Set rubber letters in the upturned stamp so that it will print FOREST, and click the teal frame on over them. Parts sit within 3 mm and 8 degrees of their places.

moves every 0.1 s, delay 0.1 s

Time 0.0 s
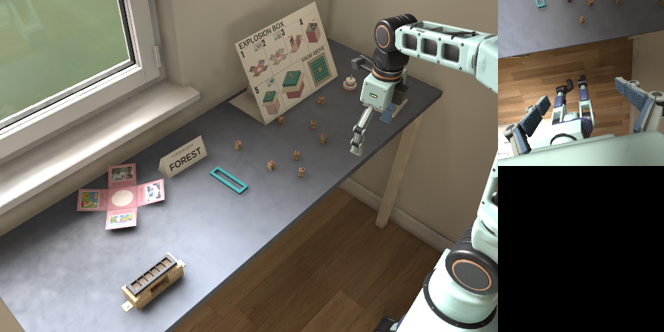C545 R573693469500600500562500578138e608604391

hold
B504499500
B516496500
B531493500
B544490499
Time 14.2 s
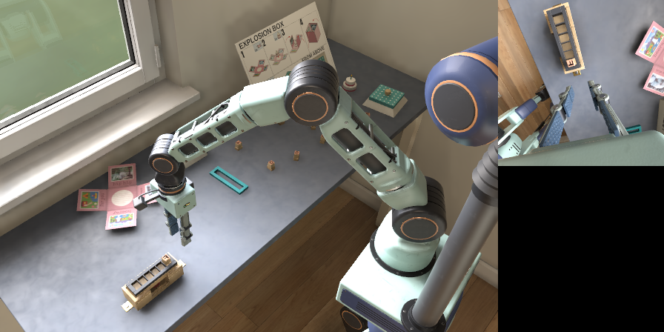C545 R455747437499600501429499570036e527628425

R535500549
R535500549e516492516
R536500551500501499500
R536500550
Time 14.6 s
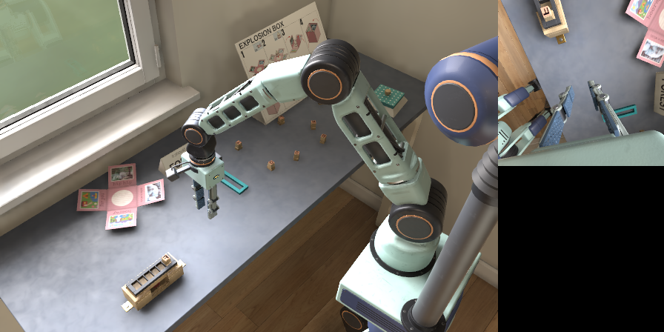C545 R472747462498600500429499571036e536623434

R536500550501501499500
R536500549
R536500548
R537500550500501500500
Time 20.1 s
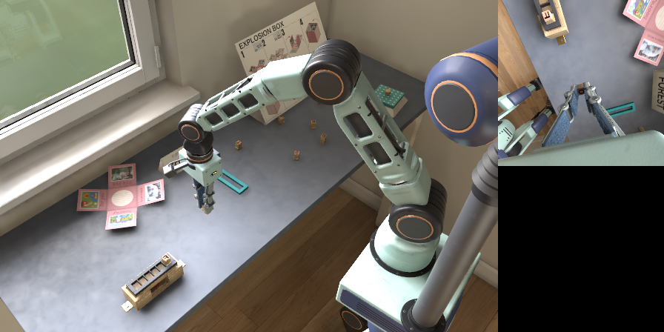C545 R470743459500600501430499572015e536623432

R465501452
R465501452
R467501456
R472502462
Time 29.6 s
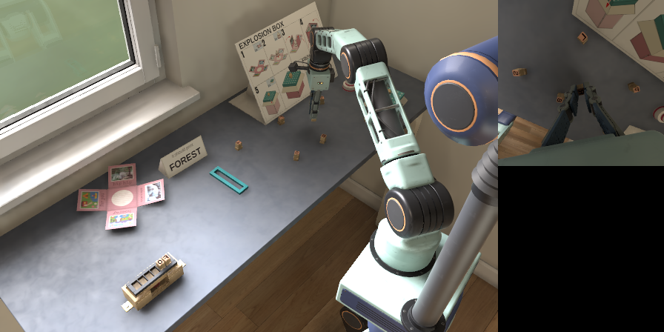C545 R555757573499600501496499600015e566652490

R468478458499495499500
R465491453499494499500
R464499452499494500500
R464500452499494500500e485478471
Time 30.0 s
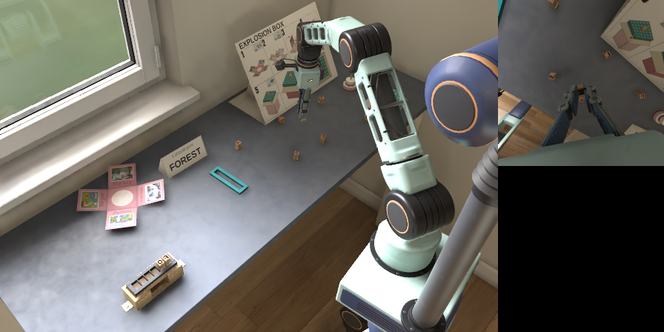C545 R543744557500600501488499599015e561636477

R464500451499493500500e485481471
R464500452499493500500
R465500453499493500500
R465500452499493500500
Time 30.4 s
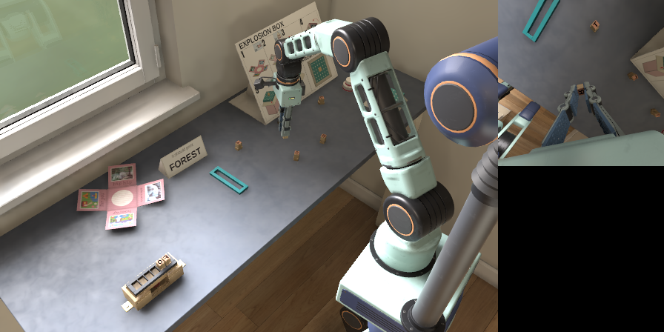C545 R527743536500600501478499597015e555627464

R463500451500493500500
R463500451500493500500
R464500452499493500500
R464500452499493500500
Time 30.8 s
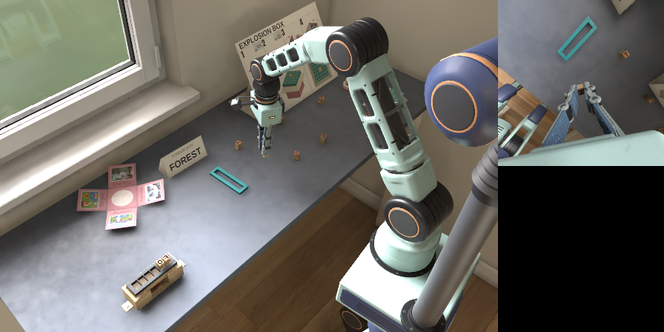C545 R509743512500600501466499594015e551622453

R465500453499493500500
R464500452499492501500
R464499452500492501500
R464500451500493500500
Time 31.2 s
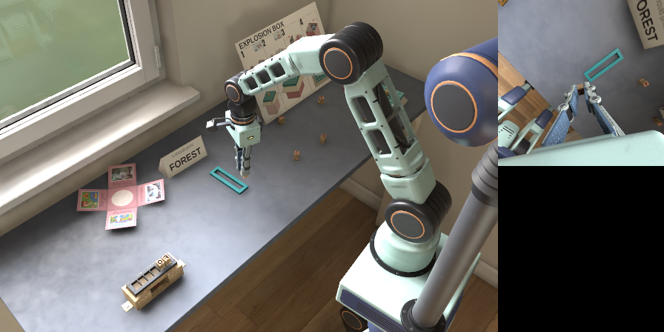C545 R493744491499600500456499590015e546620445

R463500451499493500500e484503480
R463500452499493500500
R464500452500493500500
R465500452500493501500
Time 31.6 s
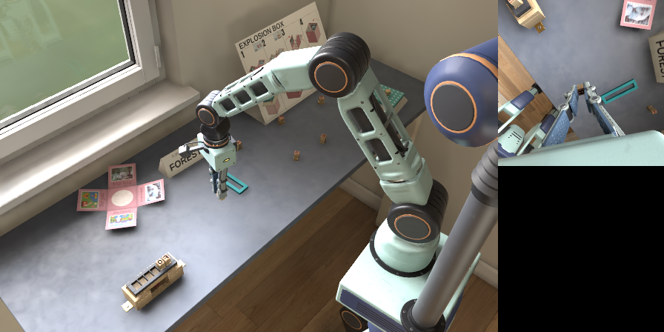C545 R477743469500600500446500584015e540621436

R464500452499494501500
R464500452499494500500
R464501453500494500500
R464500452500494501500
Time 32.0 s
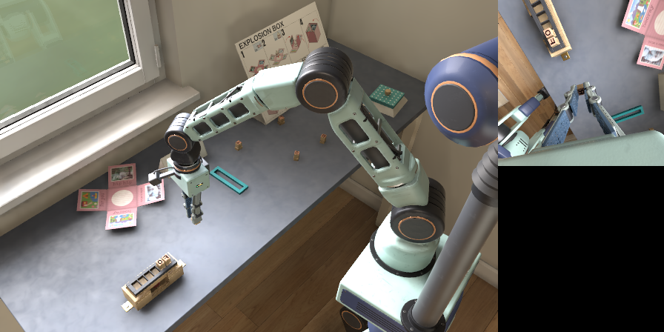C545 R463743450500600500439500579015e532625429

R464500452500494501500
R467501455500495501500
R471503461500496501500
R478505472500497500500
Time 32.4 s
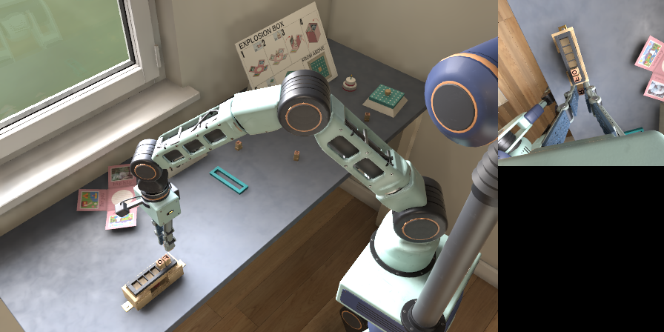C545 R445744427500600500432500573015e523632421

R487508483499498500500
R495509493499499501500
R498504498
R500501500
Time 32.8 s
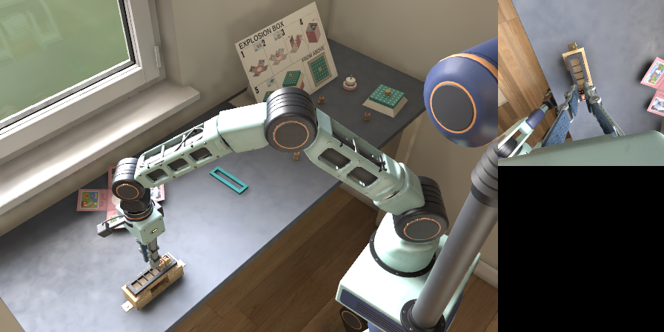C545 R439746418500600500429500571015e518637418

hold
hold
R500500500
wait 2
R500505500
R500510499
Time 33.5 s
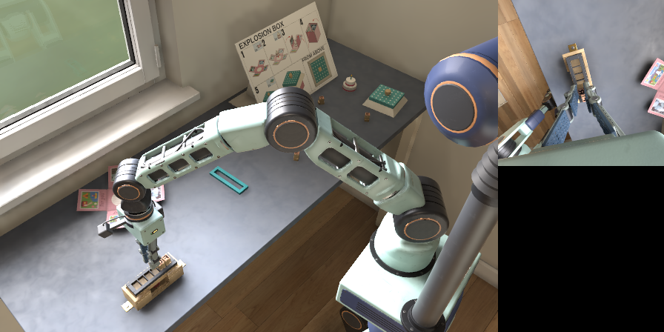C545 R439747418499600500429500571015e518637418

R500512499
R500511500500499500500
R500509500
R500508500
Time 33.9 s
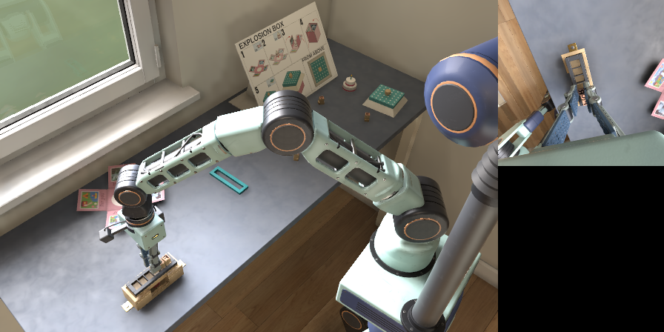C545 R439751418499600500429500570015e516639418

R500508500
R501507500
R500504500
hold
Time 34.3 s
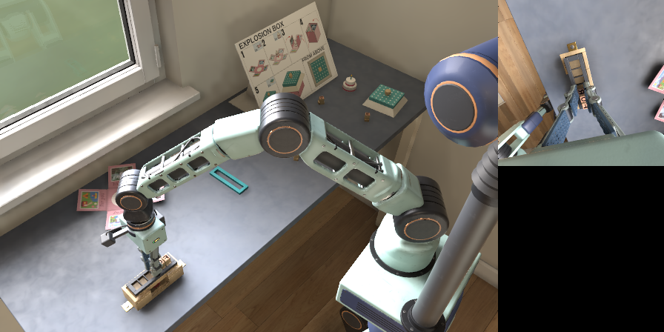C545 R439755418499600500429500570015e515640418

hold
R500501500500500500510
hold
hold
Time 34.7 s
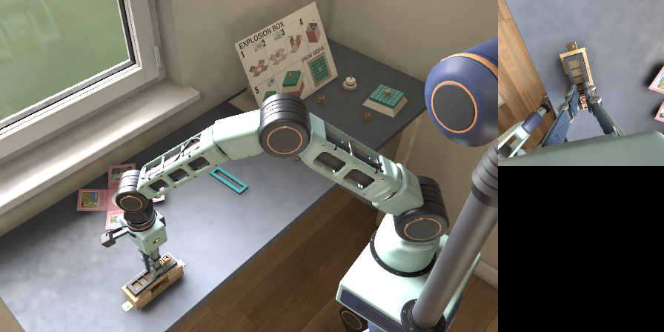C545 R439755418499600500429500570017e515641418

hold
hold
hold
R500491500500500500511
R503483503500501500500
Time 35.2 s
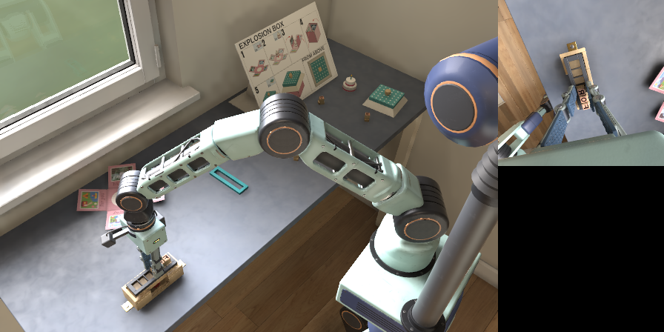C545 R439755418499600500429500570025e515641418

R515480514500502500500
R528482528500504500500e522475507
R538487539500505500500e526473511
R543495543500505499500
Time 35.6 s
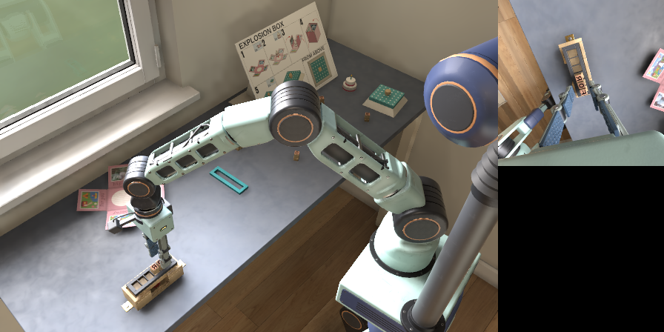C545 R445748424499600500431499572036e522633420

R544500544500506499500
R544500545500506499500
R545499545500506499500
R544500544500506500500
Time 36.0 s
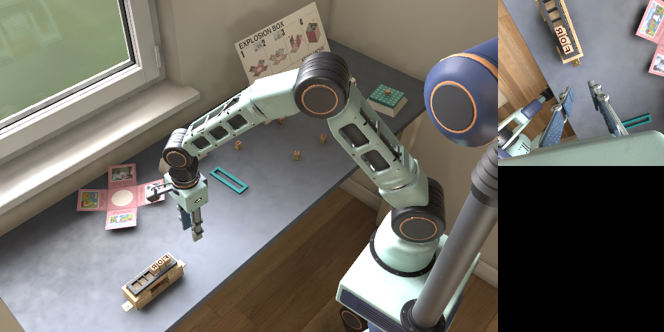C545 R465746444499600500438500578036e533623427

R544500544501507500500
R545500544501507499500
R545500545500507499500
R544500544500507499500
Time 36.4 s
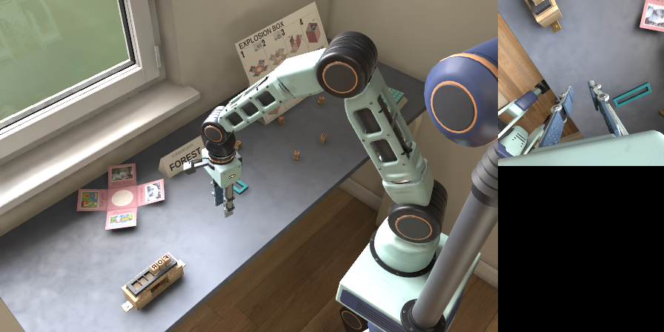C545 R482746461499600500445499583036e544618434

R545500545500507499500
R544500544500508499500
R543500544500508500500
R544500544501507500500
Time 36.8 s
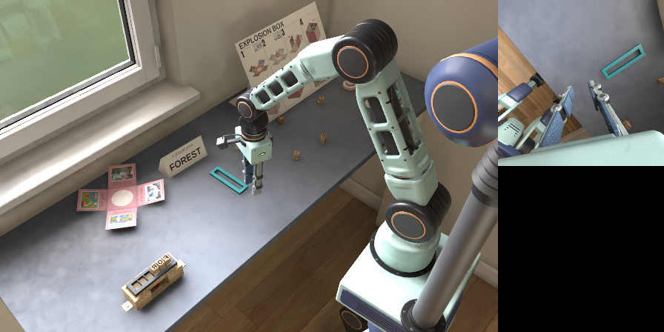C545 R504746483499600500456500590036e552616441

R545500544501507499500e511501514
R545500545500508499500e509503516
R545500545500508500500
R545500545501508500500
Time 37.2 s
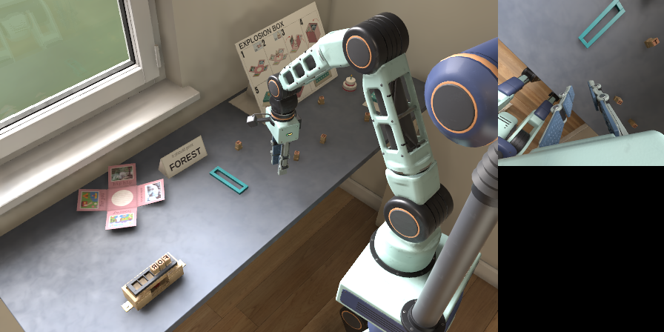C545 R521746500499600500465500594036e558616448

R544500544501508499500
R543500544500508499500
R544500544500507500500
R545500545501507500500
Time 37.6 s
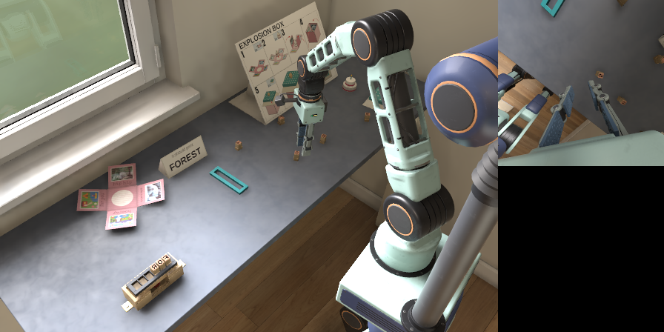C545 R541746520499600500476500597036e564620458

R544500544501507499500
R544500544501507499500
R545500545501507500500
R544500544501507500500
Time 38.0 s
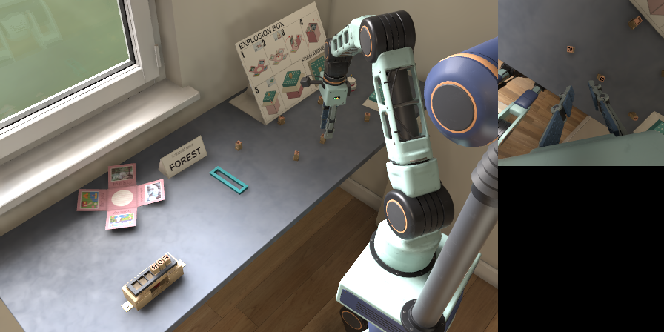C545 R563746542500600500488500599036e570626470

R545500545501507500500
R544501545501507500500
R544501545501506500500e517534529
R544501545501506500500e519539530
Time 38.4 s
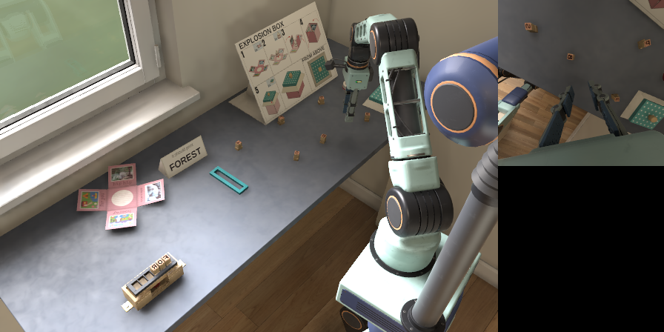C545 R583746562499600500499500600036e579637483

R543506543501506499500
R540512540501505499500
R528522529501504500500
R515527517501503500500
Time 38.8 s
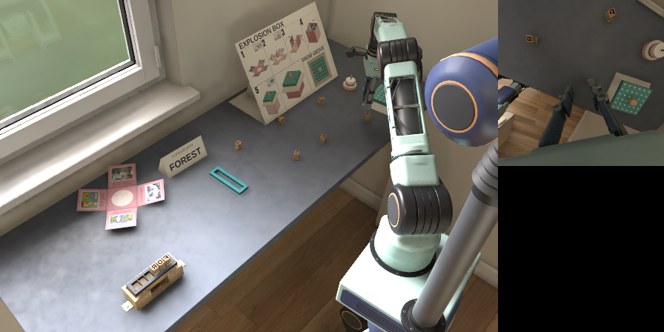C545 R602749580500600500508500600036e589658496

R505523508
R500515503502501500500
R499506501
hold
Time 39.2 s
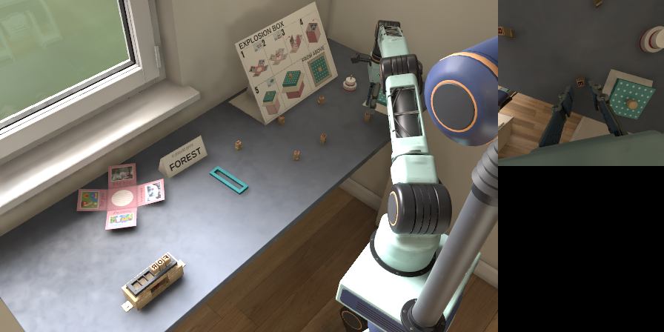C545 R606758584500600500510500599036e592669499

hold
hold
hold
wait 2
R501506499500501500491
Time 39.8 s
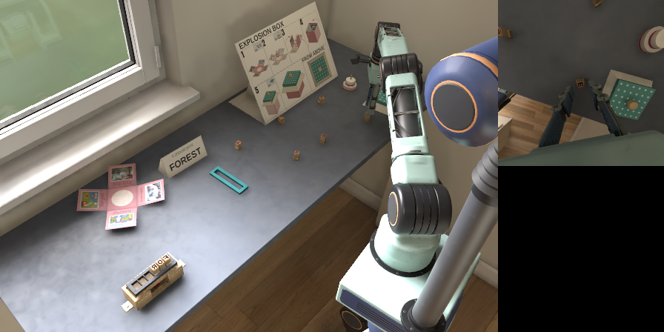C545 R606759584499600501511499599036e592669499

R501513499499503500500
R500515499
R500514500500501500500
R500510500
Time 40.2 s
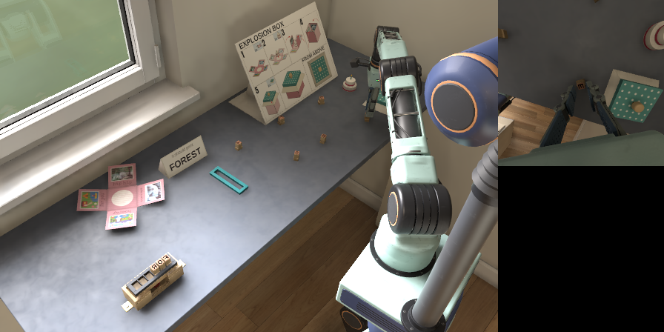C545 R606764584500600500514500599027e592671500

R500508500
hold
hold
R500500500500500500473
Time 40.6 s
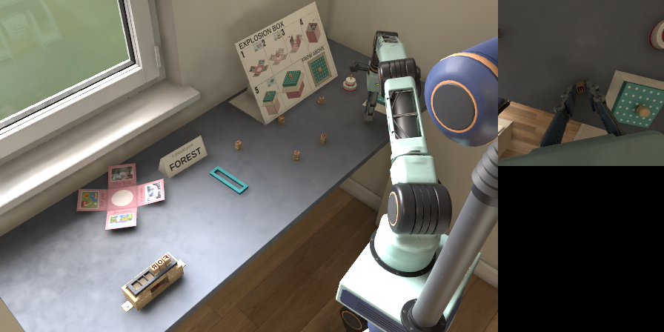C545 R606767584499600500514500599027e592673500

R500500500
hold
hold
hold
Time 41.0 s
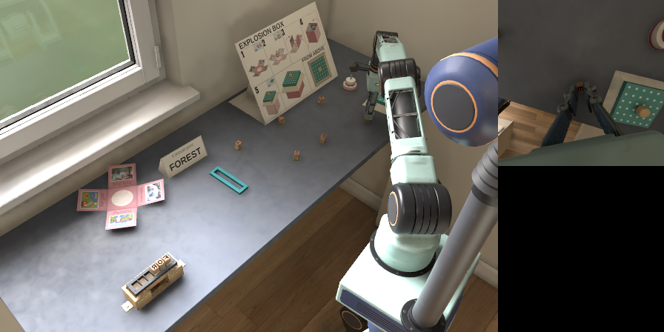C545 R606767584499600500514500599016e592673500

hold
hold
hold
R500492500
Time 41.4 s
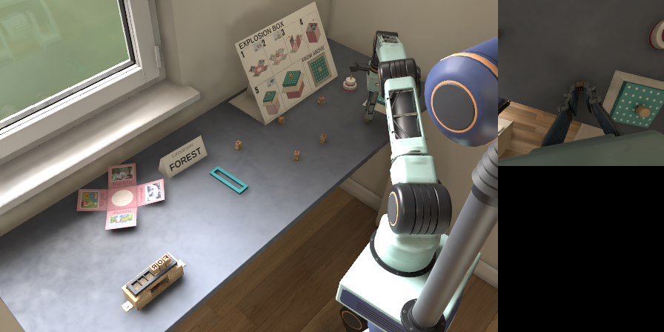C545 R606767584500600500514500599015e592673500

R500482499500501500500
R497466497500505500500
R492456492500508499500
R480456481500511499500
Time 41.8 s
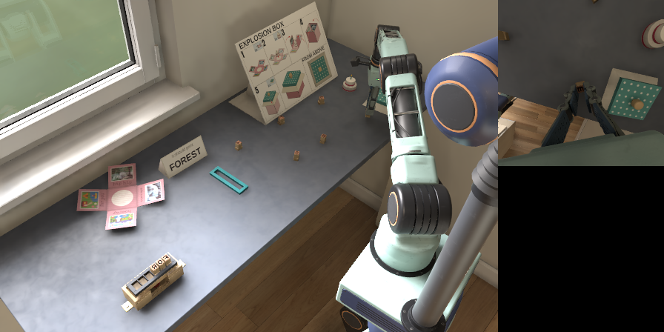C545 R606759584499600501517499598015e592667499

R470465469499513500500
R462479461499513500500
R458492457499514500500
R456499456499514500500e468466470
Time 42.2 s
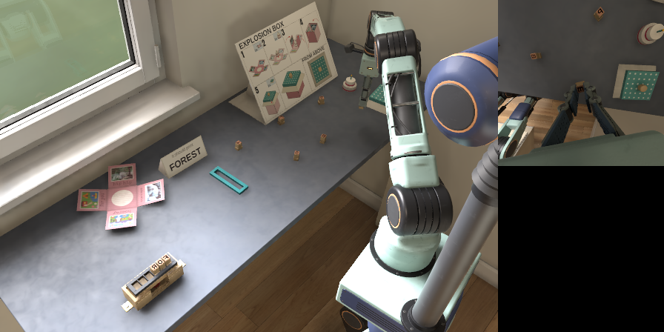C545 R594744572500600501535499594015e582645489

R455500455499515500500
R456500455499516500500
R457500456499516500500
R456500456499516500500
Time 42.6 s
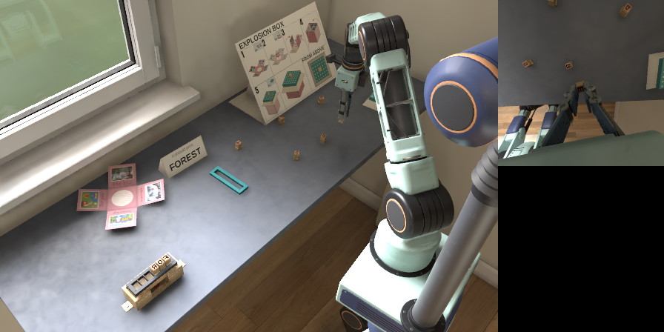C545 R574744552500600502555498583015e569631475

R457500457499516500500
R457500456499516500500
R456500456499517500500
R456500457499517500500
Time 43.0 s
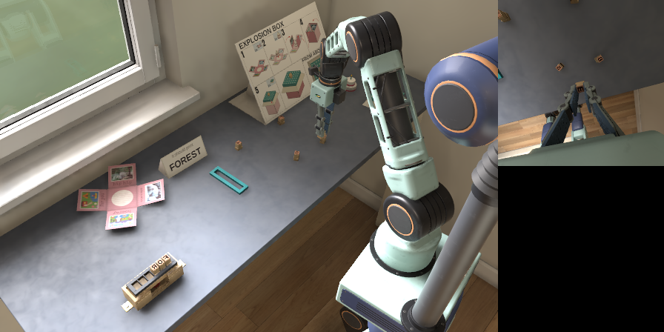C545 R555744533501600501574499567015e560623461

R455500456499518501500
R457500457499518501500e483493471
R456500456499518500500
R456500456499518500500
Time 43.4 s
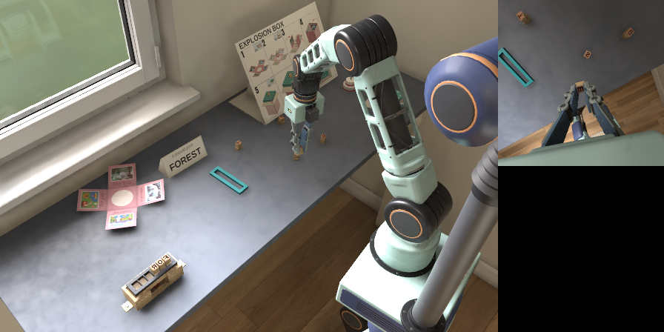C545 R538744516500600501588499548015e552618447

R456500456500518500500
R457500457500518501500
R457500457499518501500
R456500457499518500500
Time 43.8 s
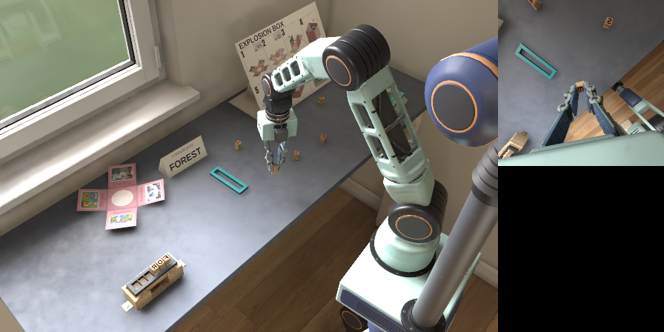C545 R516744494501600501598499520015e546617435

R456500457499518500500
R455500456500517501500
R457500456500517501500
R457500457500517501500
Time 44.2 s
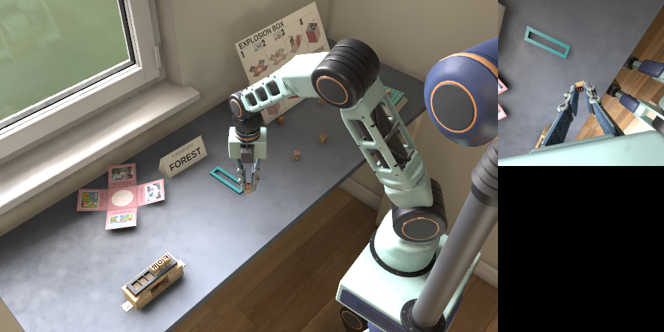C545 R496744475500600500600500493015e540618424

R456500457499517501500
R456500456499516500500e482513473
R457500457500516500500
R456500457500515501500
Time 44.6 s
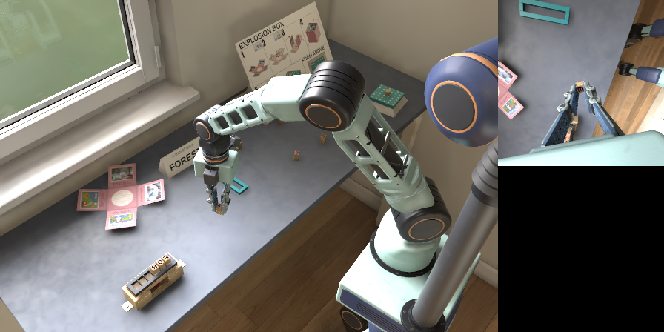C545 R479744458500600500596500471015e533622412

R455500456500515501500
R457501457500515501500
R456500457500514501500
R457500458499513501500
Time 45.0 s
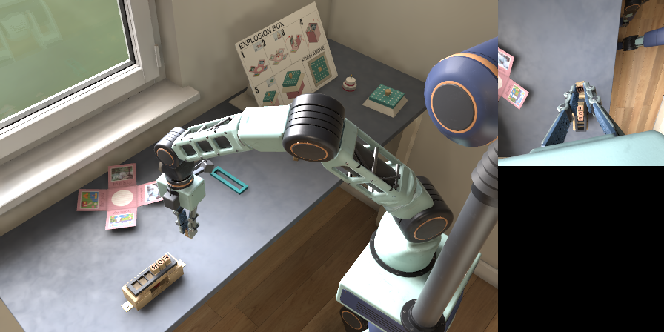C545 R460744439501600500586500450015e525630401

R459501461499512501500
R466503466500509501500
R474505473500507501500
R484507484500505501500
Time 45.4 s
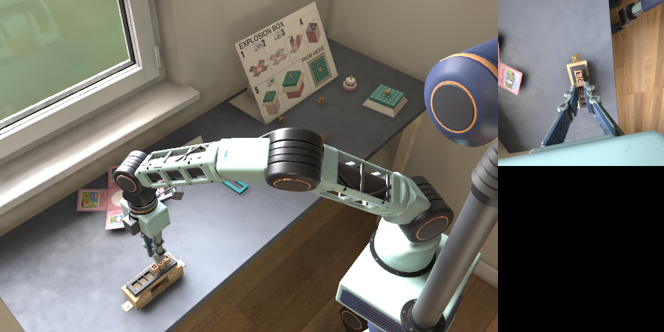C545 R442744421500600500575500434015e517641394

R492508494
R498505499499501501500
hold
hold
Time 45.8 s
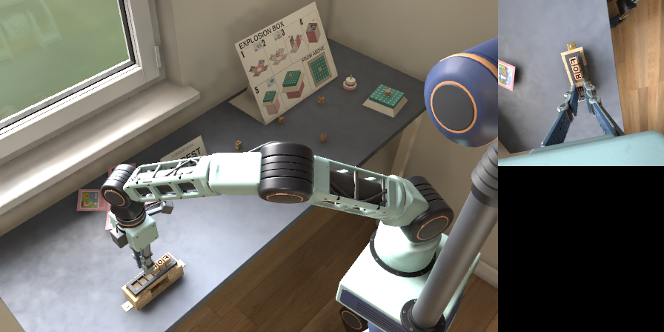C545 R436747414500600500571500430015e515645392

R500500500
hold
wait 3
R500505501
R500510501
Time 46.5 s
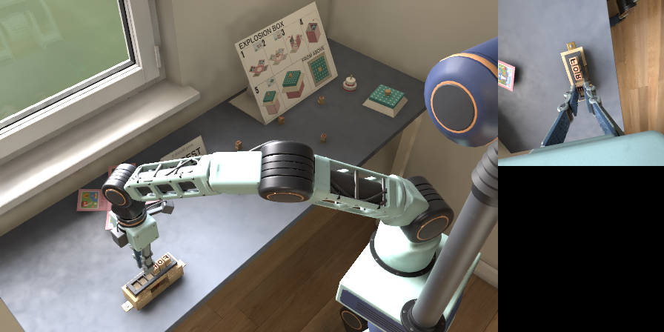C545 R436747415499600500571500429015e515645392

R500512500
R500511500
R500509500
R500508500
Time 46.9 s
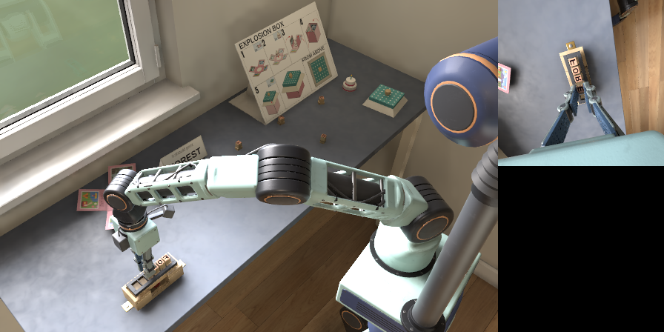C545 R436752415499600500571500429015e514647393

R500507500
R500507500
hold
hold
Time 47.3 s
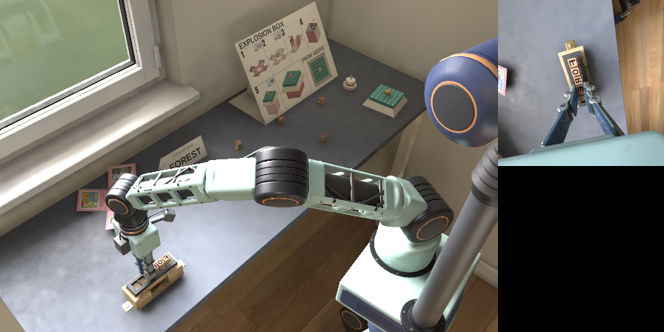C545 R436755415499600500571500430015e513648393

hold
R500500500500500500510
hold
hold
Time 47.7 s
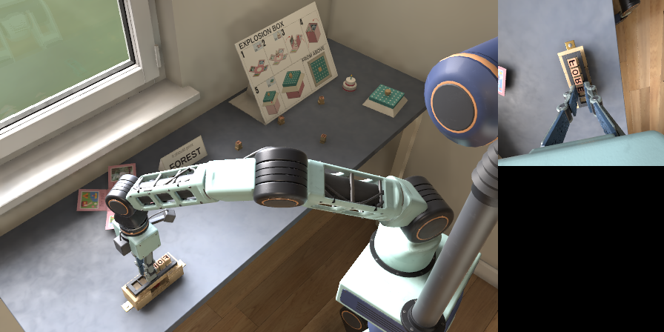C545 R436755415499600500571500429017e513648393

hold
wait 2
R500493500500501500511
R502485503e505493497
R513481515500503500500
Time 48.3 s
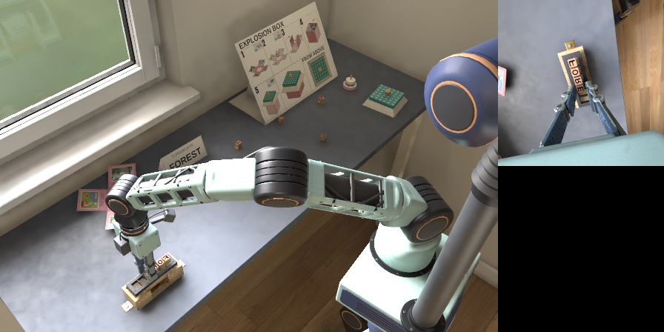C545 R436754415499600500570500429025e513648392

R524482528500506500500
R533488540500508500500
R537495544500509500500
R539499546500510499500
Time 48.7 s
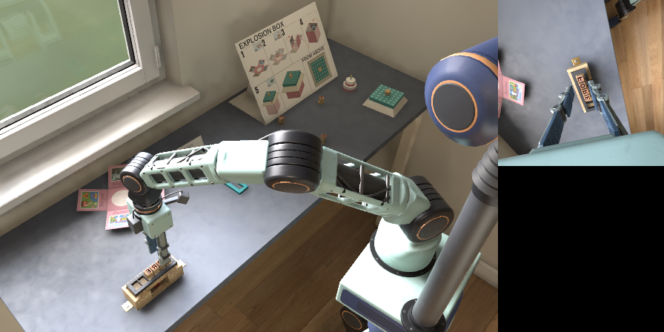C545 R443747423499600500566501425036e518639395

R539499546500511499500
R539500546500511499500
R539500545500511499500
R539500546500512499500
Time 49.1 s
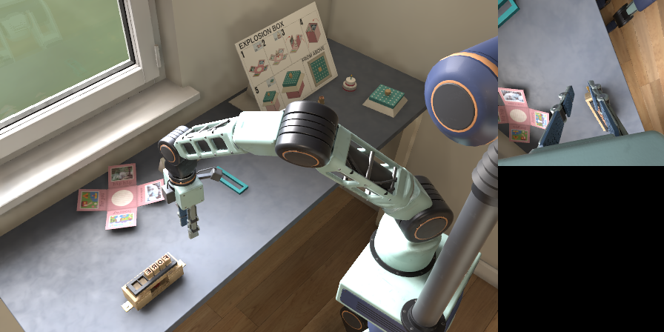C545 R462747446499600499552500414036e524631403

R539500547501512500500e506493517
R539500546501513500500e504495517
R539500545500513499500e503497520
R539500546500513499500
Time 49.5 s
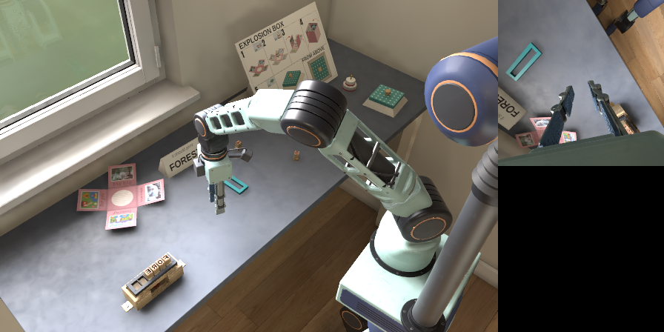C545 R479747466498600500535500406036e527627411

R539500546500512500500
R538500545500512500500
R539500547501513499500
R538500546501512499500
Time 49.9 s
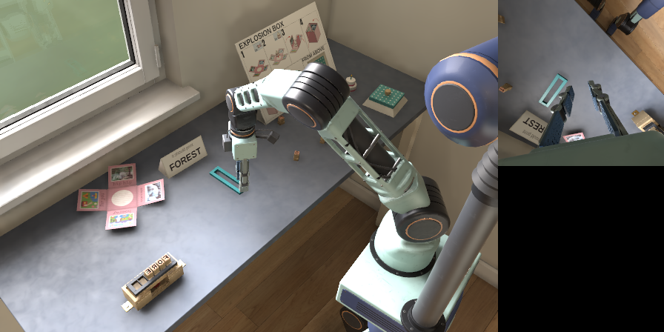C545 R497747487498600499516500401036e529626422

R538500544500512500500
R539500546500512500500
R538500546501511500500
R539500546501511499500
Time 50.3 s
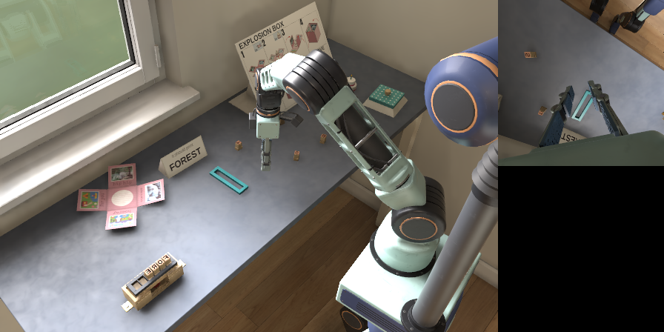C545 R514747507499600499498499400036e530628435

R539501545500511499500e501514533
R537506544500510500500e502517535
R533513539501508500500
R524522528501507500500
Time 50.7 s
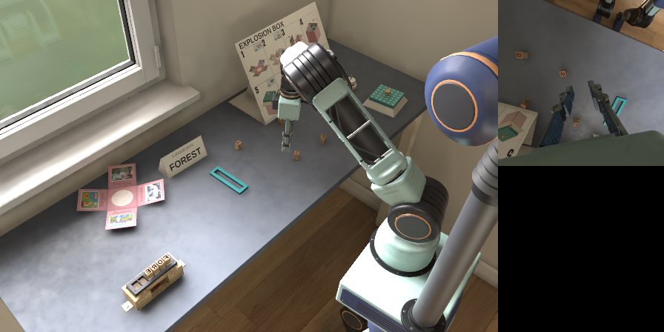C545 R529747524499600499483499401036e531635451

R512527515501505500500
R504522506501503500500
R501514501
R500507500
